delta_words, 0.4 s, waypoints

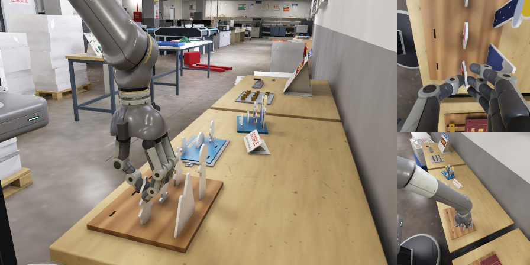R -111 333 617, 6 100 -2, 95 -6 -31, 1, tips 0 -10 174, 30 21 178, 0 14 175, -30 21 178. Camera 439, 1 33 94, 100 -2 0

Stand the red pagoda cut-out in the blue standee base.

R right 2 up 95 away 8 close 1t500504499i500500500m500493497r500500500
